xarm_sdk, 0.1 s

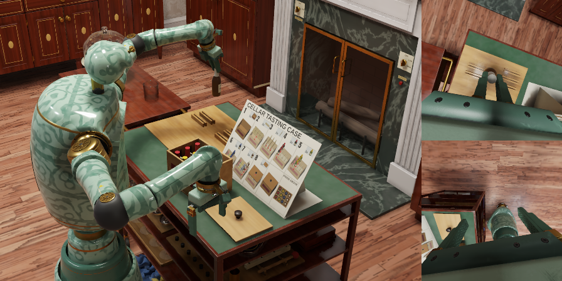R 420 -382 1040, 0 0 -100, -72 -70 0, 110. L 497 621 1071, 29 22 -93, 59 -80 -1, 18. Base. Camera 371 -1654 2072, 4 86 -51, 100 -4 0
right.set_servo_cartesian([419.9, -381.9, 1040.0, 180.0, 0.3, -45.9])
right.set_gripper_position(850)
left.set_servo_cartesian([496.8, 621.1, 1071.3, -179.6, -21.1, 36.3])
left.set_gripper_position(142)
base.move(0.0, 0.0, 0.0)

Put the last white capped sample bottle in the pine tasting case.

right.set_servo_cartesian([419.9, -382.4, 1039.6, 180.0, 0.3, -45.9])
left.set_servo_cartesian([495.2, 563.0, 1073.7, -180.0, -20.8, 36.4])
left.set_gripper_position(1)
